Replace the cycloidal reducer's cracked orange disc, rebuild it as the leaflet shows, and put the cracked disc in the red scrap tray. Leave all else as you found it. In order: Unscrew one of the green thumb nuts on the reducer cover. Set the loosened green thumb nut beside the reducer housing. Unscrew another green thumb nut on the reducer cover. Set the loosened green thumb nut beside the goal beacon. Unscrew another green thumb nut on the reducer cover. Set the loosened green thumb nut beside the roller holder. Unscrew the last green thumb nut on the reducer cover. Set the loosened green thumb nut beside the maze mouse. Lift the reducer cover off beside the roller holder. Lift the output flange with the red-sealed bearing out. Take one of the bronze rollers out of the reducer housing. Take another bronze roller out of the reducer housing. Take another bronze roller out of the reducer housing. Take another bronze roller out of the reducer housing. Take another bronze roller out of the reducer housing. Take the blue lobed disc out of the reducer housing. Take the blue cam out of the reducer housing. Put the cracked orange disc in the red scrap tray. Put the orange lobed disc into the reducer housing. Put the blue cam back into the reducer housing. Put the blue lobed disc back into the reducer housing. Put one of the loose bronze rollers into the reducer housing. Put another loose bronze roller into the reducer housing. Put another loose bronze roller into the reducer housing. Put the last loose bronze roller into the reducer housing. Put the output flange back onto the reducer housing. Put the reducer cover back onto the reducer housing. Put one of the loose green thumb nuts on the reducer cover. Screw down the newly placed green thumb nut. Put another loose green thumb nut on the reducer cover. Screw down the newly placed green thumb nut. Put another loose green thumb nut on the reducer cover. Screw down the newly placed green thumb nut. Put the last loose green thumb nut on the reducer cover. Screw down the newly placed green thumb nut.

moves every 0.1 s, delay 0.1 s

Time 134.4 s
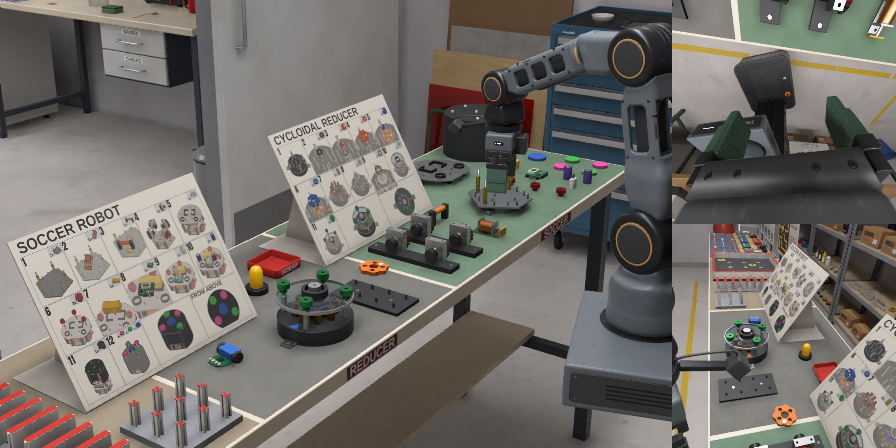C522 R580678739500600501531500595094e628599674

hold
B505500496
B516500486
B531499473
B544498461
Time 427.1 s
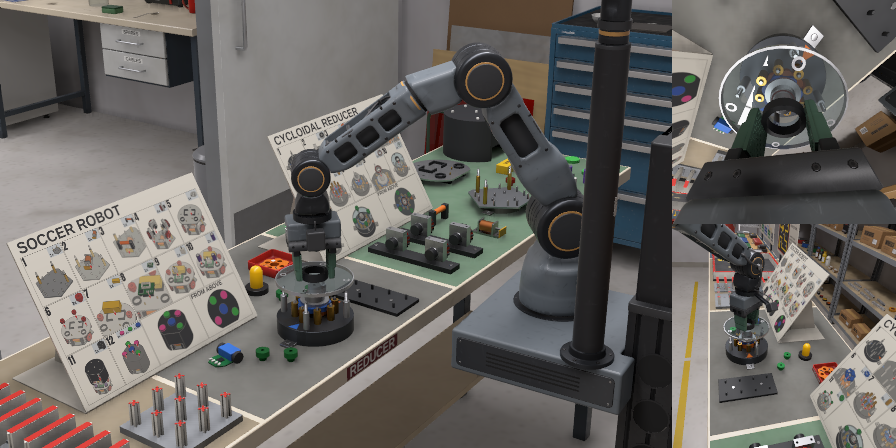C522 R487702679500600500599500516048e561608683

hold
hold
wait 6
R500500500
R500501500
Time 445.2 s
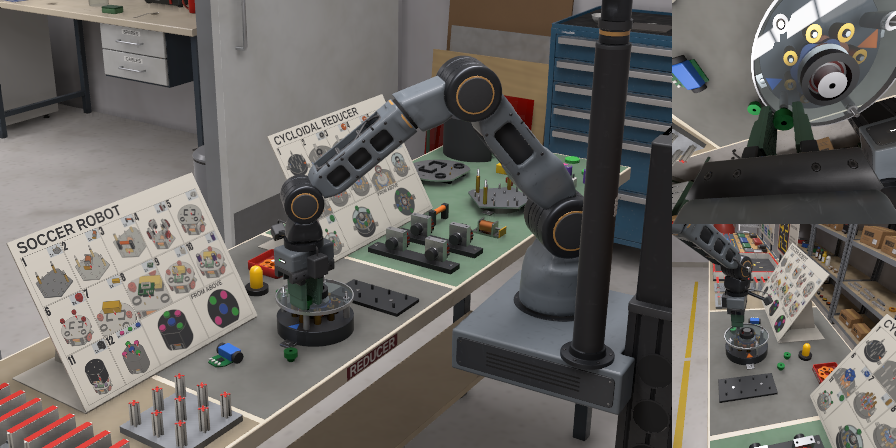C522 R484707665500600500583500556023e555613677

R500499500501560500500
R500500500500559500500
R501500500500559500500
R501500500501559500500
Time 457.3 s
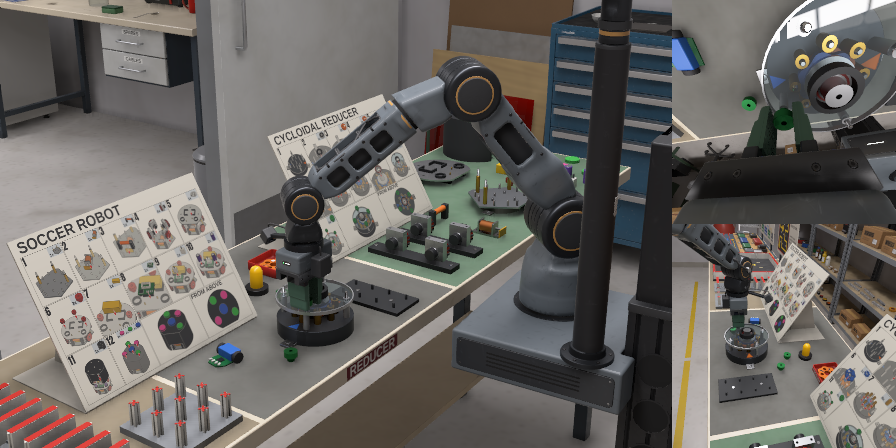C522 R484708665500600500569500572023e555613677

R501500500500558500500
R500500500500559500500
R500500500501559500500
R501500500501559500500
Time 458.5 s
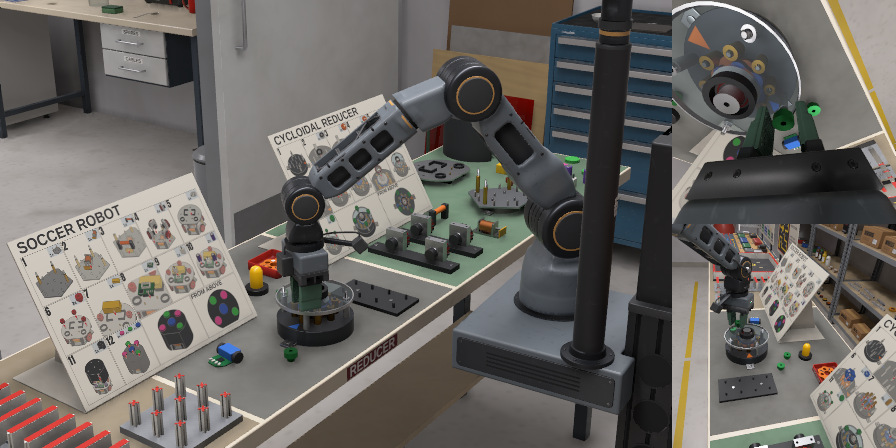C522 R484708665500600500540500408030e555613677

R499500500500453500500
R500500500499442500500
R501500500499441500500
R500500500500442500500
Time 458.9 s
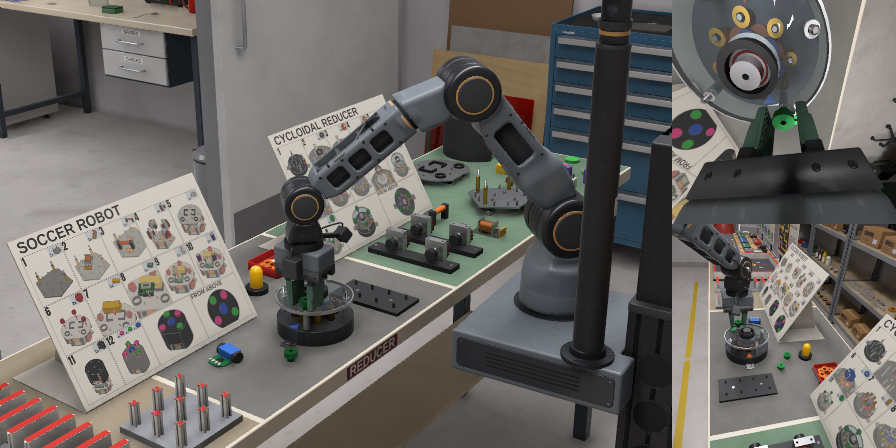C522 R484708665500600500589500455030e555613677

R500500500500441500500
R500500500499441499500
R500500501499441500500
R500500500500441500500
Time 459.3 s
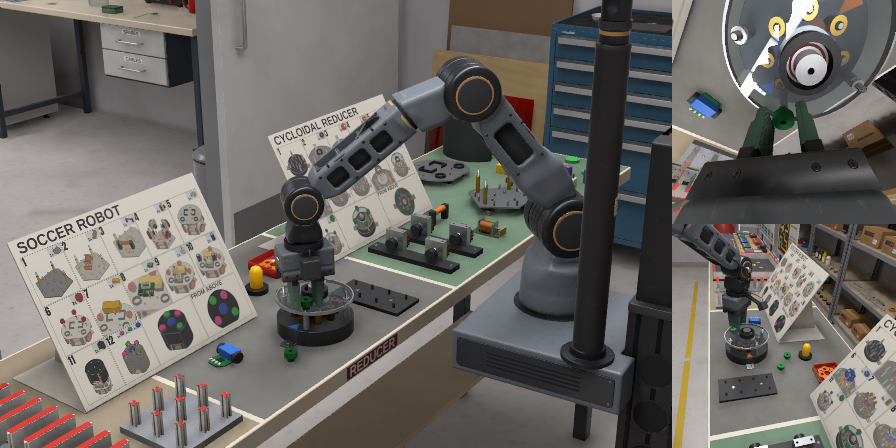C522 R484708665500600500591500541030e555613677

R500500500500441500500
R500500500499441500500
R500500500499442500500
R500499500500441500500
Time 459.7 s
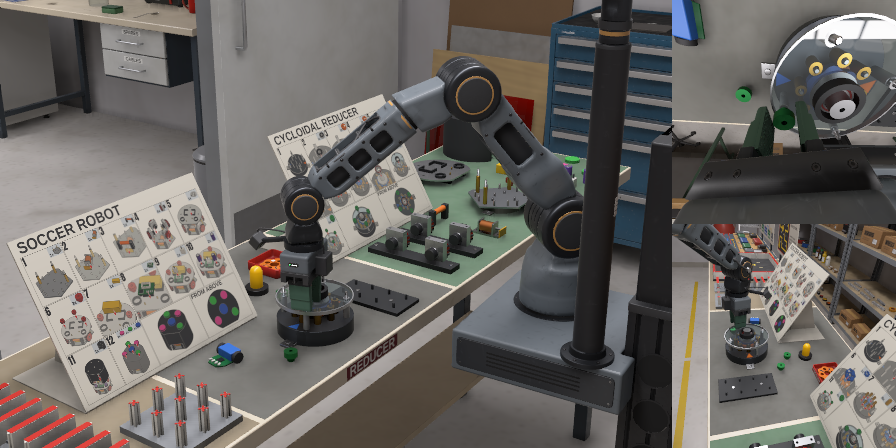C522 R484708665500600500525500597030e555613677

R500500500500441500500
R500500500500441500500
R500500500500441500500
R500500500499440500500
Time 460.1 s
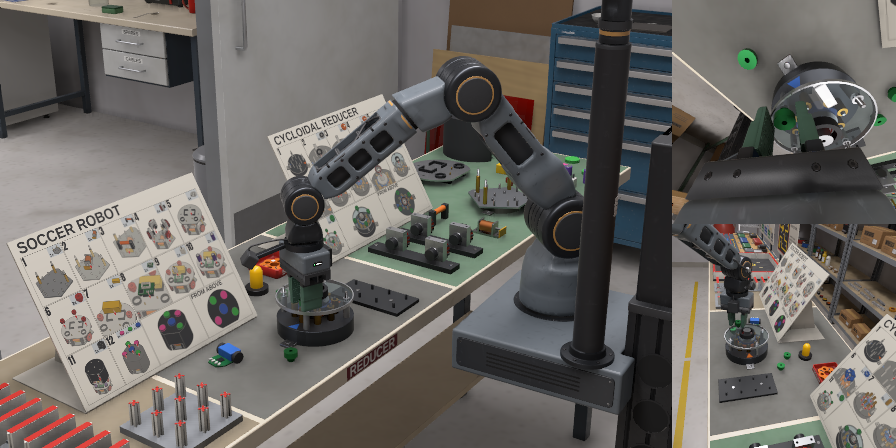C522 R484708665500600500440500580030e555613677

R500500500499441500500
R500500501500442500500
R500500500500441500500
R500500500500441500500
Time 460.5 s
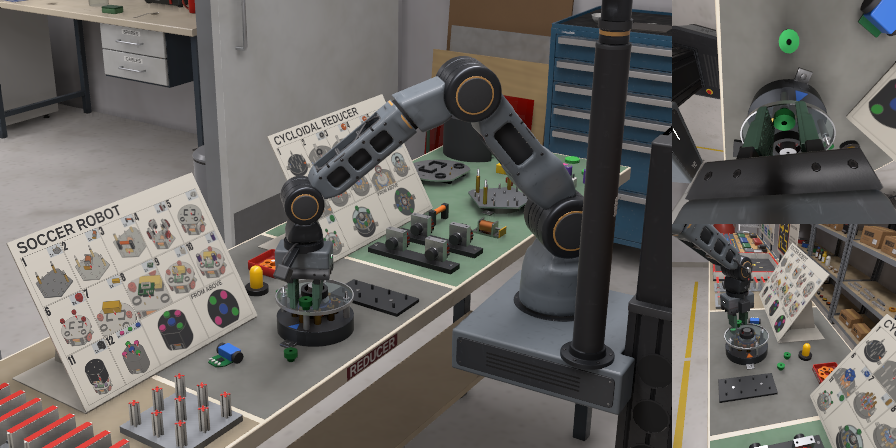C522 R484708665500600500400500503030e555613677

R500500500500441500500
R500500500499442500500
R500500500499445500489
R500500501500466500500
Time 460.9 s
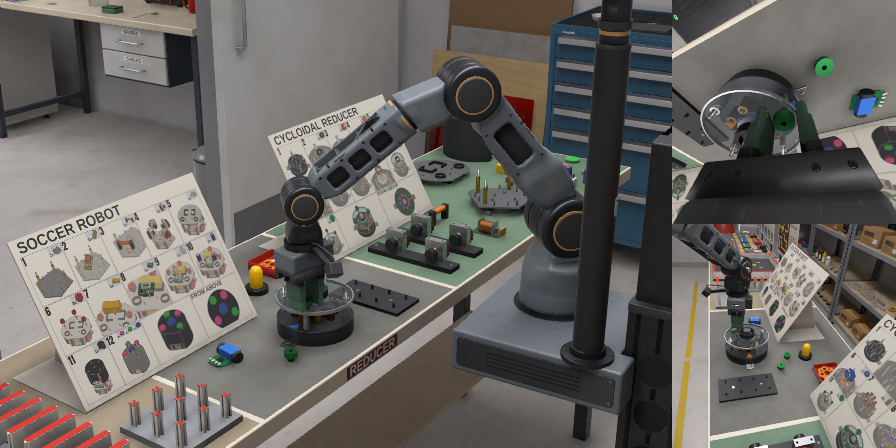C522 R484708665500600500434500425030e555613677

hold
R500499500500498500500
R500499500500504500500
R500499500500525500500
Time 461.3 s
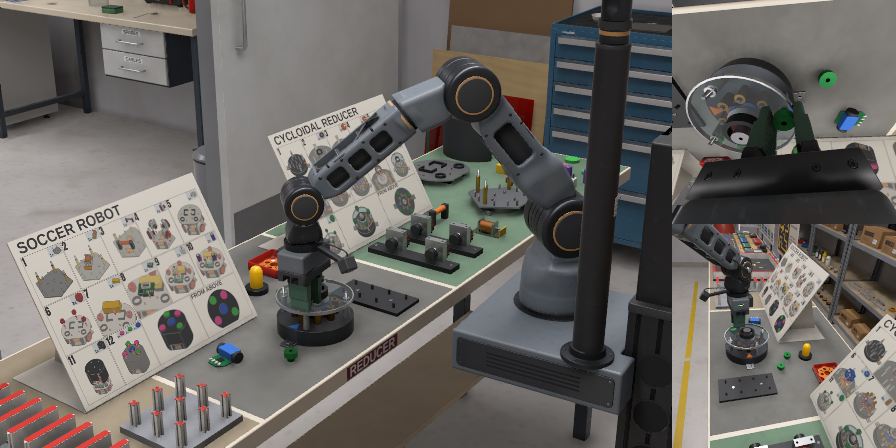C522 R484708665500600500451500413023e555613677

R500499500500547500500
R500499500501557500500
R500499500501559500500
R500499500500559500500
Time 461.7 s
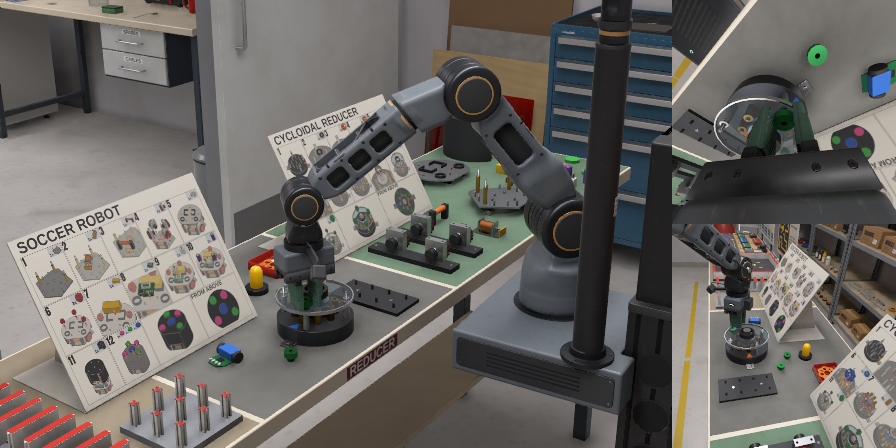C522 R484708665500600500406500465023e555613677

R500499500500559500500
R501499500501559500500
R501499500501558500500
R501499500500559500500
